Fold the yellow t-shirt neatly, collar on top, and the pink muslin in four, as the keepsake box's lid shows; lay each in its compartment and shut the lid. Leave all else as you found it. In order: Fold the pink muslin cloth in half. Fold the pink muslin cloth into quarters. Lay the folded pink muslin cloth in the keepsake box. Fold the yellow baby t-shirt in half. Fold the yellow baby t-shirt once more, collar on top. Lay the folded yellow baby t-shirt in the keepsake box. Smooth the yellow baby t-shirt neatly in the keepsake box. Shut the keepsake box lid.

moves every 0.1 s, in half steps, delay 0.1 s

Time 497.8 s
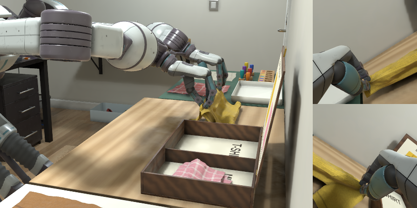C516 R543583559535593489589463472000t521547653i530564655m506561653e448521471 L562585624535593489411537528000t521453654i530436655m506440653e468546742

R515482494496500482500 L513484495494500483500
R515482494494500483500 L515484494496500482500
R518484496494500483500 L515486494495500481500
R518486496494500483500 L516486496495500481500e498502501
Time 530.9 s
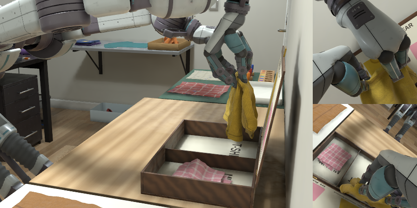C516 R552550490545588486416547526000t523545654i530566655m507565654e446504473 L557551513545588486416547526000t518453653i531437655m506434655e509514644

R500522500499500498500 L501520502499498498500e501506502
R500522500 L500520500e501510497
R502520499 L502520499e501510497
R502520499499500498500 L504518499e501510497
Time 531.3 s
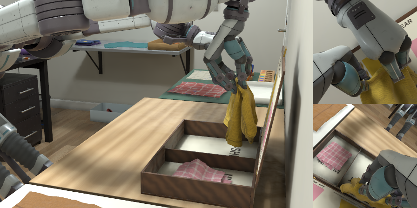C516 R552554490546588485416548526000t523545654i530566655m507565654e446507472 L558556513546588486416548525000t518453653i531437655m506434655e509516644

R506514500 L508514499499500498500e501506502
R509512497499500498500 L510514498
R518508496499500498500 L518508496499500498500
R523510494499500496500 L524508495499500496500
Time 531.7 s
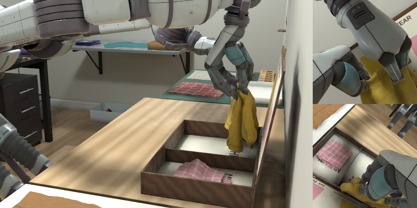C516 R554557490547587485417549525000t523545654i530566655m507565654e447508472 L559559512547587486416549525000t518453653i531437655m506434655e509518643

R525510493 L526508495
R523510492 L523510494
R517510494499500496500 L516510496499500498500
R509512497 L508512499499500496500
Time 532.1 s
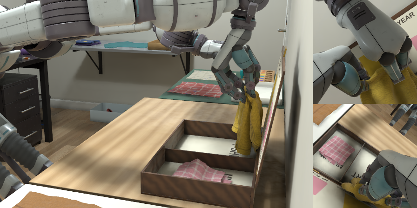C516 R559559488548587485417550525000t523545654i530566655m507564654e450510475 L564561511548587485417550525000t518453653i531437655m506434655e509520642

R501514497 L503514501e501504502
R497516499499500498500 L500516500
R496518500 L496518501499500498500
R494518502499500498500 L494520502
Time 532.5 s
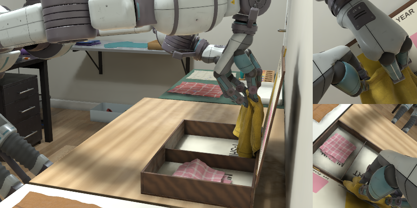C516 R559562488549586484418552525000t523545654i530566655m507564654e449511474 L565563511549586485418552525000t518453653i531437655m506434655e510521642

R494516502499500498500e490504489 L494518502
R494512502e488502490 L494512502499500498500
R496506500e492498495 L496506501
R497504499
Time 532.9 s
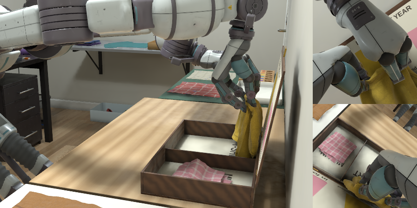C516 R558565489550585484419553525000t523545654i530566655m507564654e448512472 L564567511550585484419553524000t518453653i531437655m506434655e510523642

L500498500
R500504500500500500500
hold
hold
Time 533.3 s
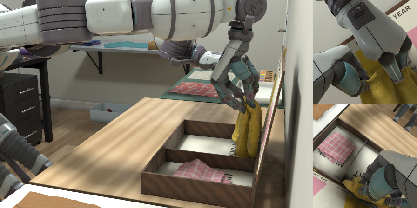C516 R558566489550585484419553525000t523545654i530566655m507564654e448512472 L564567511551585484419553524000t518453653i531437655m506434655e510522642

hold
hold
hold
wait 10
R496502501 L496502501
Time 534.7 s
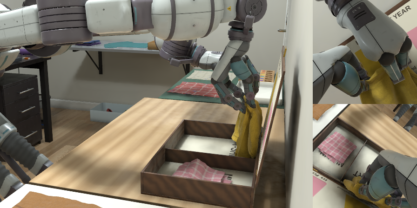C516 R558566489550585484419553525000t523545654i530566655m507564654e447512472 L564567511551585484419553524000t518453653i531437655m506434655e510522642

R492506501 L494506502
R490510502 L491510503
R489512504 L489512504502502499500
R487514505 L485514506
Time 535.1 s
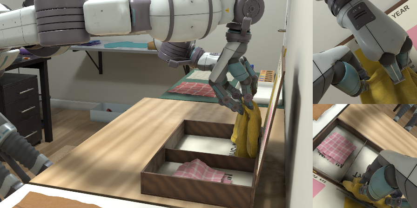C516 R556567489550585484419553525000t523545654i530566655m507564654e446513470 L562569511551585484419553525000t518453653i531437655m506434655e510523643

R484514504 L486514507
R484516504 L483514506501500502500
R484516504502500499500 L485514506
R484516504 L482516504i497528486e500500500
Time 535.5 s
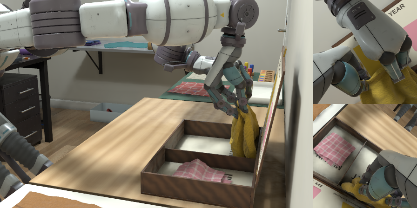C516 R553570490551585484419553525000t523545654i530566655m507564654e444514468 L559571513550585484419553525000t518453653i531437655m506434655e510525644

R482514504 L482516504
R482514504 L482514504
R484514504 L485516506
R484514504501500502500 L485516506501500502500
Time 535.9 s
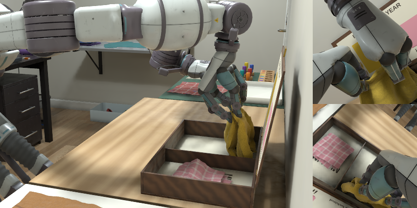C516 R550574491551585484419553525000t523545654i530566655m507564654e441516465 L555575514550585484419553525000t518453653i531437655m506434655e510526645

R484514504 L483516506
R484516504501500502500 L483514506501500504500
R482516504501500502500e490500491 L483514506
R482516504501500504500 L485514506
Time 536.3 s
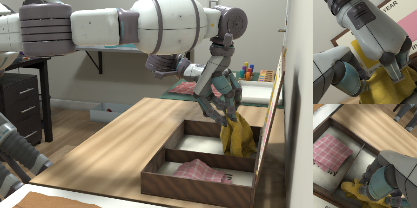C516 R547577492550585485419552525000t523545654i530566655m507564654e440517463 L552578515549586485418551526000t518453653i531437655m506434655e510528645

R482514504 L483516506501500502500e500500500
R485514506 L485514506
R484514504501500502500 L483514506501500502500
R482514504 L483514506
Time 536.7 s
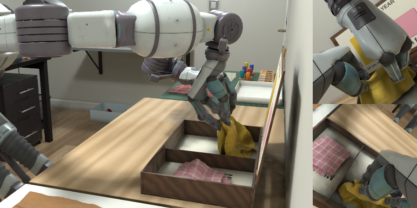C516 R543580493549586485418551526000t523545654i530566655m507564654e438518461 L548581516548587485417550526000t518453653i531437655m506434655e510529646

R483514506501500502500 L483514506501500502500
R483514506501500502500 L483512506
R483514506501500504500 L483514506501500504500
R482512504 L483512506
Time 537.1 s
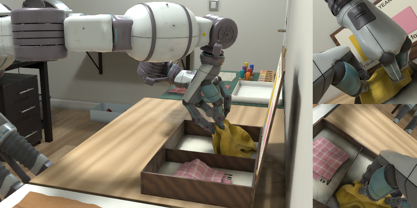C516 R539583495548587485417550526000t523545654i530566655m507564654e436519460 L545584517547587485417549526000t518453653i531437655m506434655e510530646

R482510504501500504500 L483512506501500504500
R482512504501500504500 L482512504501500504500e500498500
R482512504501500504500 L482512504502500506500
R482512504500500506500 L481510507
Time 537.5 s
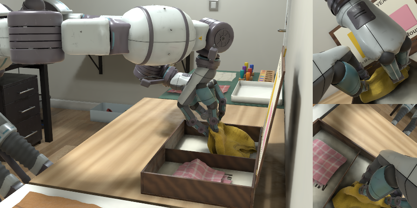C516 R535586496545588486416547527000t523545653i530566655m507564654e434521458 L541587518544589486415546526000t518453653i531437655m506434655e510531647

R481510505500500506500 L481512507504500505500
R481512507502500506500e494500496 L481512507502500506500
R482512504501500504500e492496495 L481510505502500506500
R482510504502500506500 L481510507502500506500
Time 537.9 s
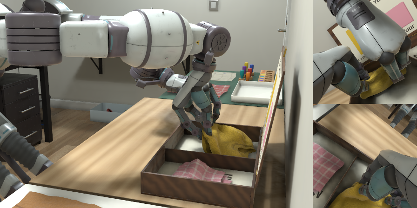C516 R531588497542590487414544527000t523545653i530566655m507564654e433521457 L536589520541590487414543527000t518453653i531437655m506434655e510532647

R481510505502500506500 L481510507
R481510505502500506500 L481510507501500504500
R482510504501500504500 L482508504502500506500
R482508504501500504500 L482508504502500506500
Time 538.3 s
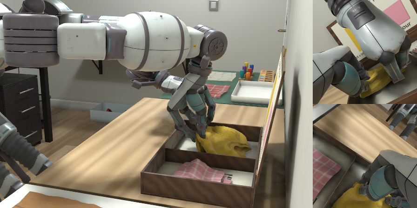C516 R527590498539591488413540527000t523545653i530566655m507564654e432522456 L532591521538592488412540527000t518453653i531437655m506434655e510533648

R484506504501500504500 L483508506501500504500e501496502
R487504505501500504500 L487506505501500504500
R491504503 L491504503
R496502501501500502500
